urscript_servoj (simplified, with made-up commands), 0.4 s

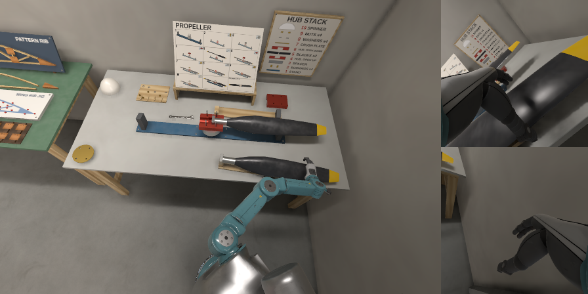R joints 76 106 -39 121 95 -77 25, 376 -461 333, 0 0 -100, 100 -9 0, 74, tips 15 2 125, 21 91 126, 4 91 125. L joints 85 15 -93 52 27 -76 97, 719 253 75, 22 22 -95, -68 -67 -31, 96, tips 15 20 118, 21 -114 119, 4 -114 121. Torso joints 275. Base. Camera 8 223 1199, 31 36 -88, 80 -60 4
right: servoj([1.3209, 1.8546, -0.6816, 2.1100, 1.6620, -1.3489, 0.4445])
right: rq_move(59)
right: set_thumb([0.015, 0.002, 0.125])
right: set_index([0.021, 0.091, 0.126])
right: set_middle([0.004, 0.091, 0.125])
left: servoj([1.4752, 0.2704, -1.6218, 0.9046, 0.4630, -1.3231, 1.6912])
left: rq_move(0)
left: set_thumb([0.015, 0.020, 0.118])
left: set_index([0.021, -0.114, 0.119])
left: set_middle([0.004, -0.114, 0.121])
set_torso([0.275])
set_base([0.000, 0.000, 0.0000])

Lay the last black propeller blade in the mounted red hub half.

right: rq_move(57)
right: set_index([0.021, 0.092, 0.125])
right: set_middle([0.004, 0.092, 0.125])
left: servoj([1.4356, 0.2449, -1.6242, 0.8486, 0.4366, -1.2819, 1.7108])
left: set_index([0.021, -0.113, 0.120])
left: set_middle([0.004, -0.113, 0.121])
set_base([0.000, 0.000, 0.0001])
